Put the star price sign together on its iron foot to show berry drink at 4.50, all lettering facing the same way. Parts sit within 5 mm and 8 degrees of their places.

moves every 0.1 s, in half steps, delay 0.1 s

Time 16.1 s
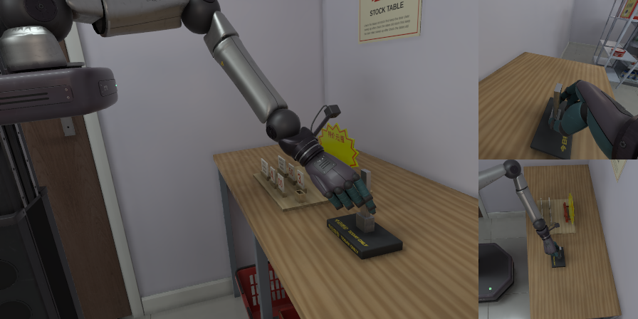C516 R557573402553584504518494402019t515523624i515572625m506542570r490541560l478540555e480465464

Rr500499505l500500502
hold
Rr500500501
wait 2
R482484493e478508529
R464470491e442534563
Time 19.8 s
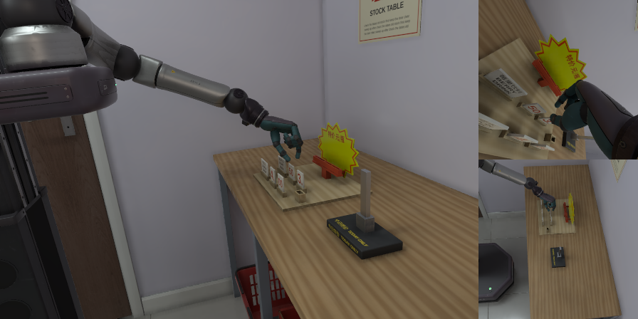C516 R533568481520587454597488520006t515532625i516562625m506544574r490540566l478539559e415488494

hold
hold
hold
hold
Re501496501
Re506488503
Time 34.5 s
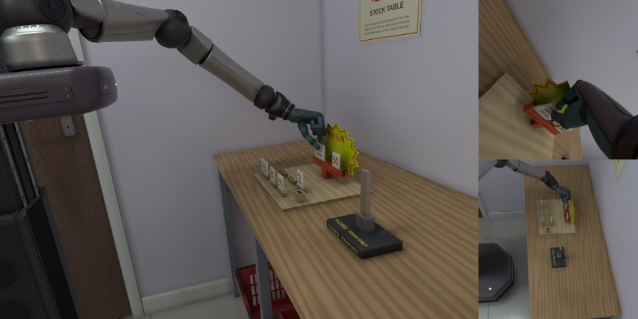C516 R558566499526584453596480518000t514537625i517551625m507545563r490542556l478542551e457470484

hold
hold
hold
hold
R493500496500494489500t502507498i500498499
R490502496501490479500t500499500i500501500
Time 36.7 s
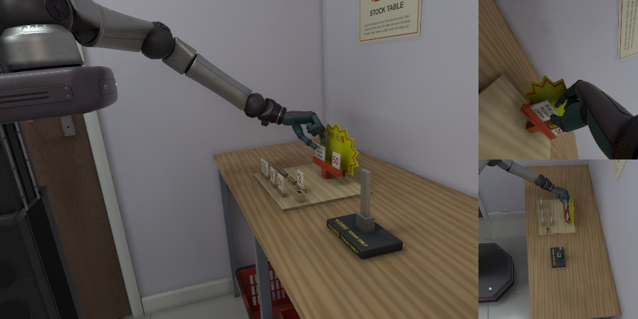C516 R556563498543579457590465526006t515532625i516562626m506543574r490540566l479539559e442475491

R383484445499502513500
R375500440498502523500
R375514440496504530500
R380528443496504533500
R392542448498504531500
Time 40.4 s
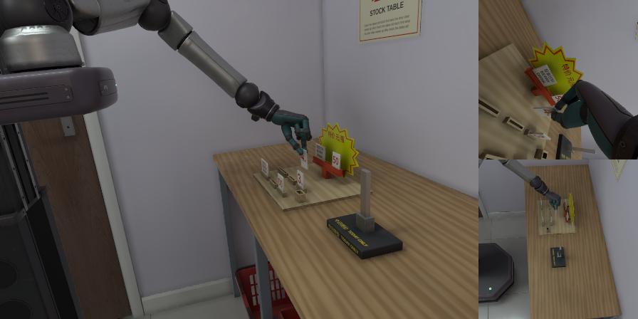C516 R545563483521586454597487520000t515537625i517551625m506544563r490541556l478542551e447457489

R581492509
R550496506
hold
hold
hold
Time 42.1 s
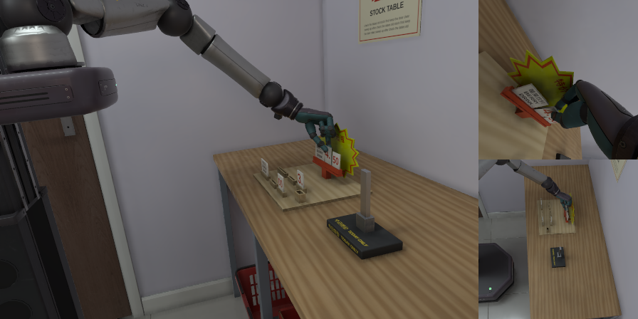C516 R561564485523586454597484517000t515537625i517551625m506545562r490543556l478542551e459463483

R499510499
R499510499
hold
hold
hold
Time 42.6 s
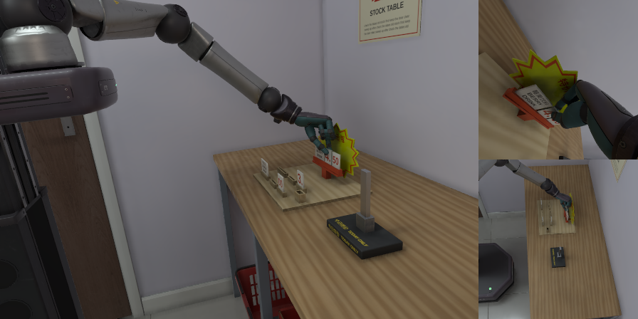C516 R561566485526585455596479517000t514537625i517551625m506545562r490543556l478542551e457467484

hold
R494500497500494489500t502507498i500497499
R490502496501488479500t500499500i500501500
R487502496502486475500t500498500i500502501
R489500495502488477500t500496500i499504501
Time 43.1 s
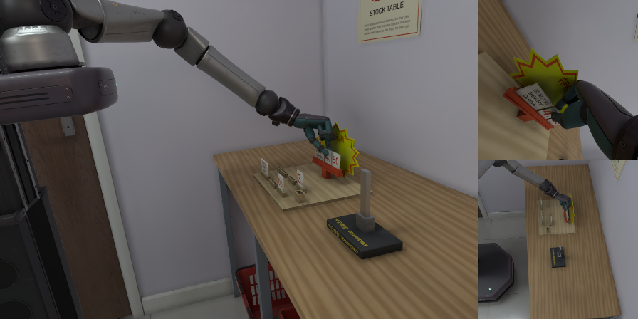C516 R561567485533584456594473520000t514536625i517551625m506545562r490543556l478542551e454470486

R493498496501492484500t501491500i498514501m500499503r500499502l500499501
Rt501491499i497517500m500499506r500496503l501497503
R497496497500498494500t501497499i499512500m500499504r500498506l501498505
R499498499t500503500i500501499m500499507r500499504
Rt500505500r500500503l500500502
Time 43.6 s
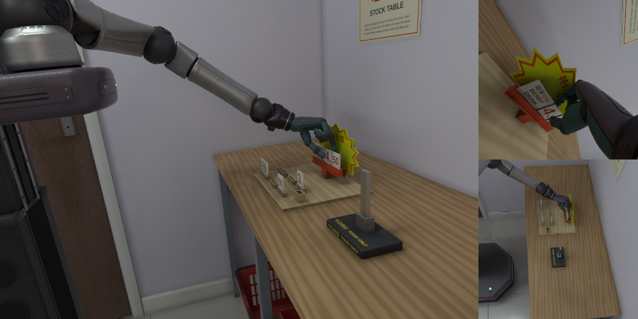C516 R560567484542581458591465524013t515528624i515567626m506544567r490540560l479539555e444479489

R499498499m500500505r500500502l500500502
R499494499r500500502l501499502
R496478499i500499500m500500502r500500502l500500502
R487460496r500500502l500500502
R462450491i500499500m500500501r500500502e457462522
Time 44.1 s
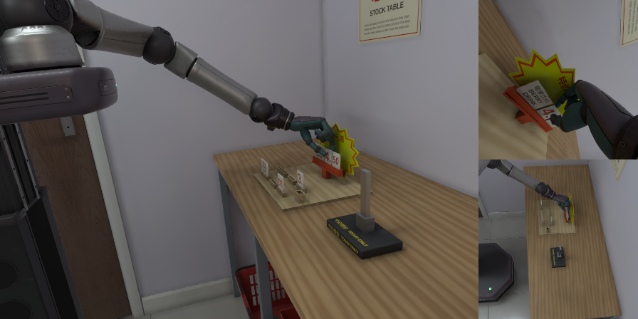C516 R560566485542580458590465524006t515532624i515562626m506543573r490540563l479539558e443479490

R433452486r500500502e427466529
R416464483e417476528
R421474484e420486523
R443484487
hold
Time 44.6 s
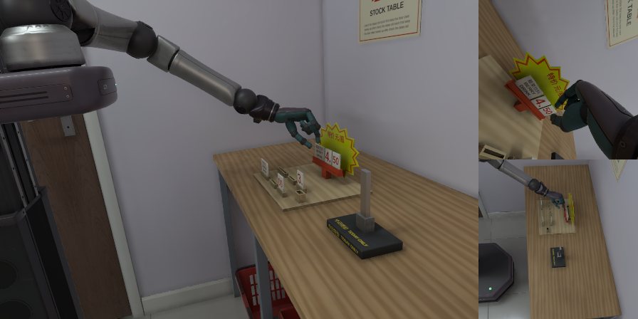C516 R548558483543580459590465524005t515532624i516562626m506543574r490540566l478539559e431474495

R486498495
hold
hold
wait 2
Rt500495501i500507501m500500504
Rt500482503i500520503m499505523
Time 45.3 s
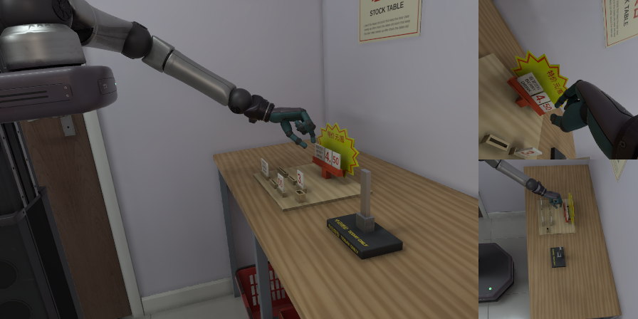C516 R546558482542580458590465524005t515532624i516562626m506543574r490540566l478539559e427473495

Rt500468502i503529502m498528544
Rt501464498i506533498m498548545
Rt501472496i506525496m501556527
Rt500485496i506515496m502535507
Rm502519500
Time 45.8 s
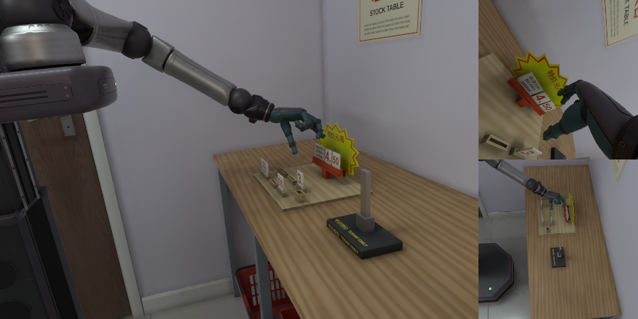C516 R546558482542580458590465524084t515494625i520600626m504587626r490540566l478539559e427473495

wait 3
Rm500501500
hold
hold
R501482499499500504500t500516502i500492500m500489500
R506468500499500507500t500517502i500491500m500488500
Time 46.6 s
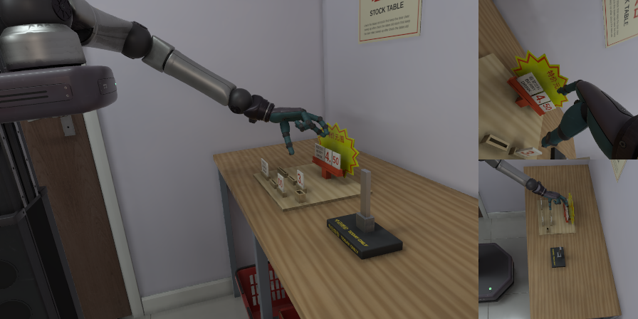C516 R546558482542580458590465524096t515488623i524601626m506606626r490540566l478539559e427473495

R510452501496500510500t500515501m500489500
R514446503495500511500t500511500i500492499m500489500
R523442505493498516500t500511500i500490500m500488500
R531440508492498517500t500513500i500489500m500488500
R548442513490498521500t500511500i500489500m500488500
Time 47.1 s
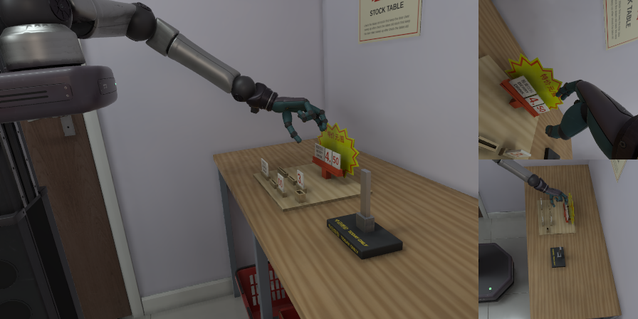C516 R547550483537582456593472525063t515510625i523587626m506588626r490540566l478539559e433460494

R563448519489500523500t500509500i500489500m500488500
R582462527489500526500t500509500i500488500m500487500
R591476530490500524500t500509500i500487500m500487500
R588488527492498520500t500504500i500494500m500498500
R572494520493498516500t501505499i500496499m500497499r500500499
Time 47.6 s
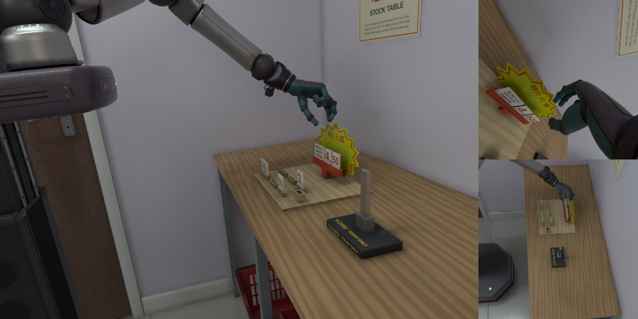C516 R558543486526583451595486527032t515523625i524571626m506571626r490540566l478539559e457443481

R545498511t500504500i500496500m500496500r500500501
Rt500503499i500497499m500496499r499500500
Rt500506498i500496499m500495498r500500498l501501498
Rt500501500i500499500m500499500r500500501l501500500
Rt500504499i500498500m500498500r500500499
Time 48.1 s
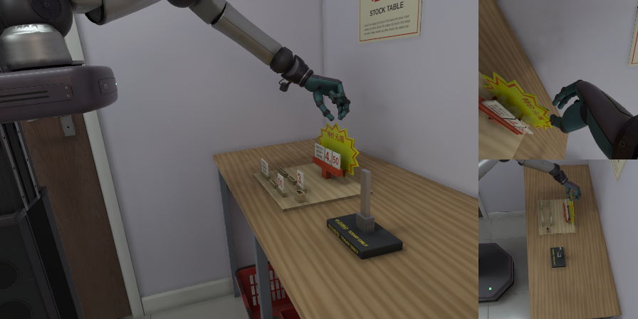C516 R569542490519583448596495528017t515531624i523562625m506563625r490540565l478539559e469447473

Rt501507498i499496499m500497499r500500497l500500498
R500500497t500500501i500499500m500499500r500500501l500500501
R497512497t500496502i500502501m500501501
R496526496501498499500r500500502l500500502
R496536496r500500501
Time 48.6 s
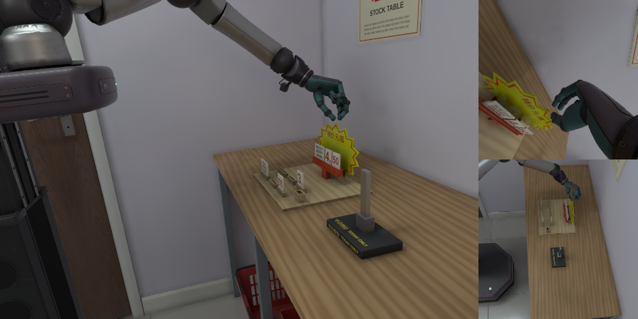C516 R569542490519583448596495528012t515534624i523561625m506561625r490540565l479539559e469447473

R496540496t500506500i500495500m500495500
R497540497
R497536497t500507500i500494500m500495500
R499524499t500506500i500494500m500495500
Rt500506500i500494500m500495500
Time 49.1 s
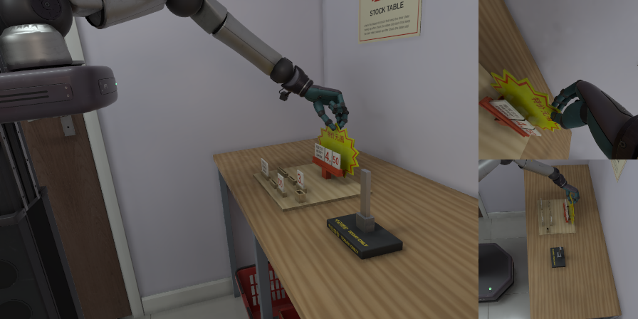C516 R569550490520583448596495529005t515537625i523557626m506557625r490540566l479539559e469453474

Rt500504500i500494500m500495500
Rt501508497i499496498m500497498r500500499
R497502497t502521491i498491495m499492495r500500497l500500498
Rt504532484i496486493m499488492l501500497
Rt505533483i496484492m499486492r500500497
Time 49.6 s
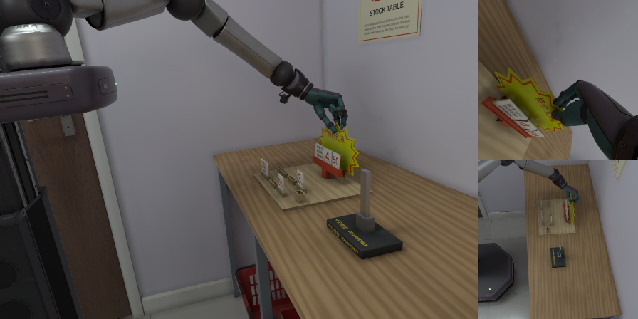C516 R569552490520583448596495529000t515540625i524554626m506554625r490540565l478539559e469455474

Rr500500497l501501497
R499496499r500500497
R499482499r500500497l500501498
R499464499m496486492r500500497l500500498
R500444497
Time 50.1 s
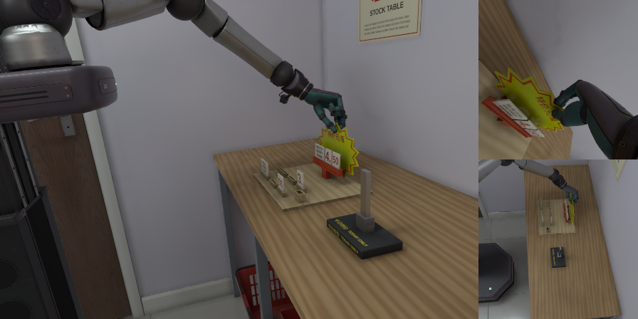C516 R569552490520583448596495529000t516542624i523553625m509553625r490540561l479540555e469454474

R500428492r500501497l500501498
R498416473
R498408451
R496404427r500501499l500501499e487404473
R494404411e485402466
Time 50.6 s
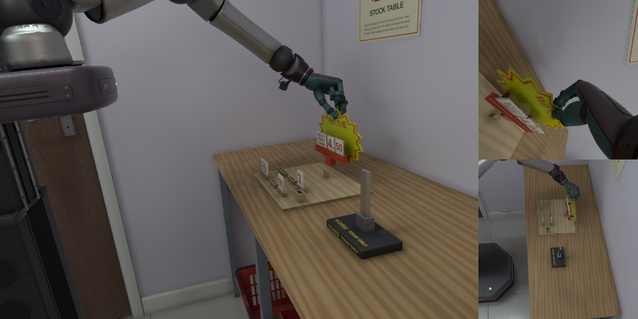C516 R569539487520583448596495529000t516541624i523554625m509553625r490541557l478541552e467443473

R494404403e485402461
R494404397500502497500i497484493m496486492r499501499e482406458
R493410393e484414456
R493420387e484422454
R492436378e487434456
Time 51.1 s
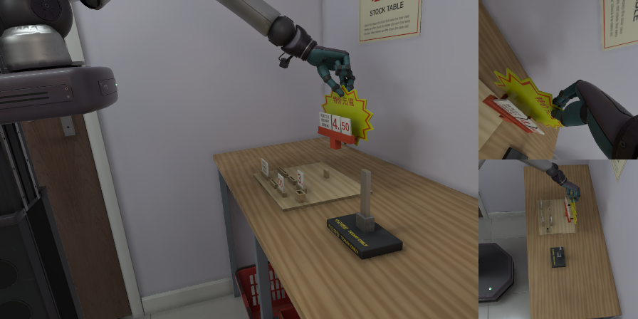C516 R568521469521583448596494529000t516541624i526553625m508553625r490542556l478542551e464424466

R492450373i494487494r500501500
R492468367
R492480364
R491490363t505532483i495485493
R492494362501502499500
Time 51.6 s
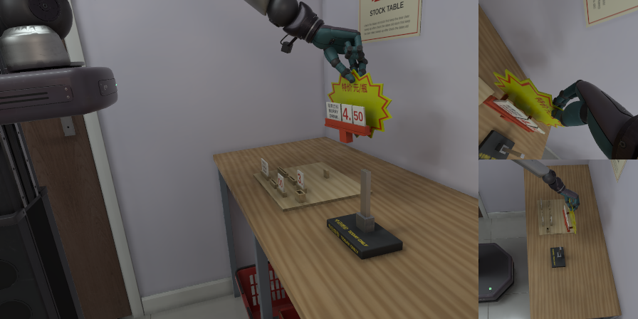C516 R567512445521583448596493528000t516541624i524553625m508553625r490543556l478542551e461413459

R492496362
R492498362
R492498364
R491502371
R493510395e529546514
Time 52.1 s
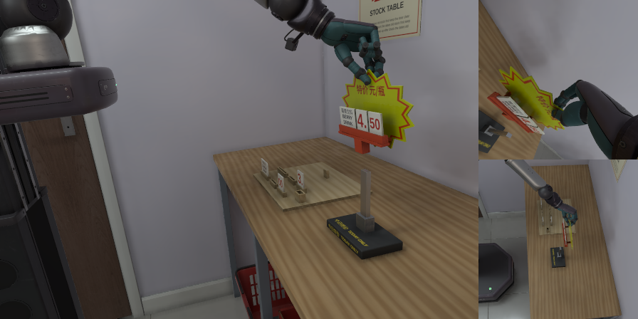C516 R566511419521583449596493528000t516542624i522554626m508553624r490543556l478542551e463414458

R493520424e524552521
R496518458e517542520
R497512480499500499500e510524510
hold
hold
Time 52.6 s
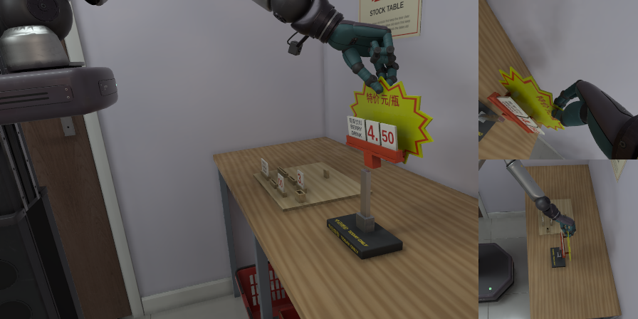C516 R566514405521583448596493528000t516542624i522554626m508553624r490543556l478542551e468422460

hold
hold
R496504496502500507500
R496506496502500513500
R496510493502500518500
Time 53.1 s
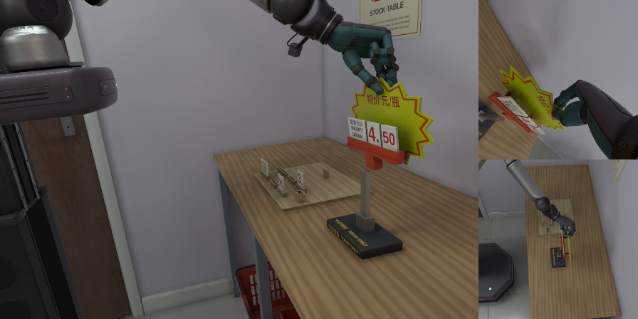C516 R565515404521583448596493528000t516542624i522554626m508553624r490543556l478542551e468421460

R501500496500498517500
R503492500
hold
hold
Rt504531484
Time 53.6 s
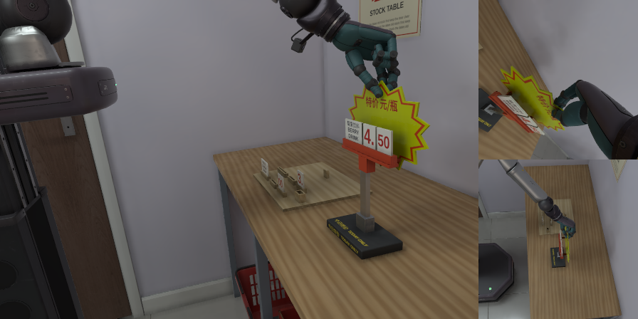C516 R565516404513585448596502528000t516542624i522554626m508553624r490543556l478542551e471409438

hold
hold
hold
R497498497501498501500
hold
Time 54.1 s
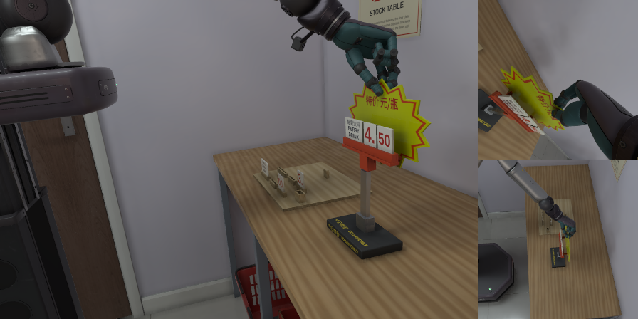C516 R565515404513585448596502528000t516542624i522554626m508553624r490543556l478542551e471408436

R497498497501498504500
R499498499
R499498499
R499502499
R497506500
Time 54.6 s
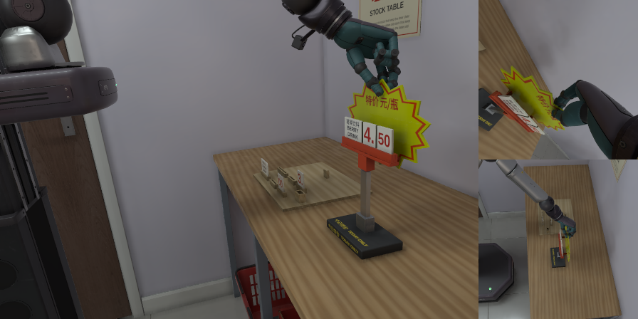C516 R565515404512585449596504529000t516542624i522554626m508553624r490543556l478542551e472406430

R497510500
R497512500
R497514497
R497514500
R499514499
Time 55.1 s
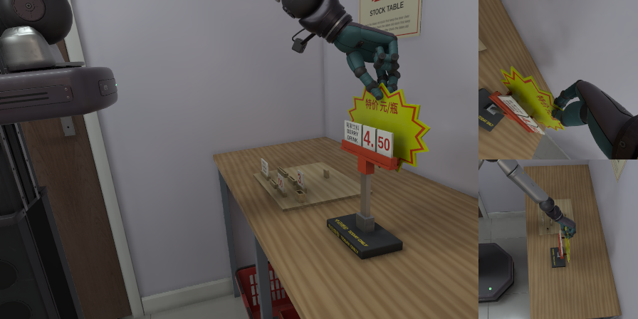C516 R565517404512585449596504529000t516542624i522554626m508553624r490543556l478542551e473408432

R497514500
R499514499
R497512497
R496514499
R497514497
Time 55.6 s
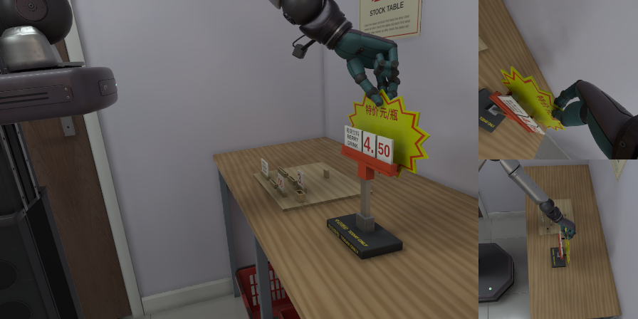C516 R566520404512585449596504529000t516542624i522554626m508553624r490543556l478542551e474411437

R497514500
R499514499
R497512497
hold
R497504497
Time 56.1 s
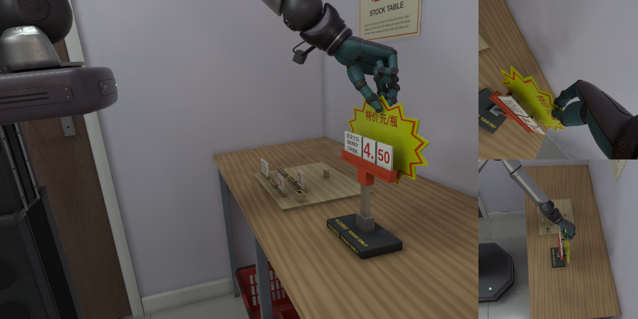C516 R566523404512585449596504529000t516542624i522554626m508553624r490543556l478542551e474415442

hold
hold
hold
Rt503531484
R496500499
R496502499
